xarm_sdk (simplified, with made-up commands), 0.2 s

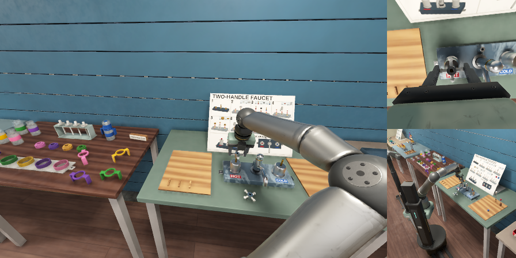R 332 -435 133, 18 -20 -96, -71 -71 1, 60. Base. Camera 4 94 595, 68 -54 -49, -62 -79 0
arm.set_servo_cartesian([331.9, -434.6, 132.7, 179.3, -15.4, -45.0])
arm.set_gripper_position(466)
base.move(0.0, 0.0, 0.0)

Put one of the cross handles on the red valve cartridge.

arm.set_servo_cartesian([331.9, -434.6, 130.7, 179.4, -15.4, -45.0])
arm.set_gripper_position(389)
base.move(-0.1, -0.1, 0.0)
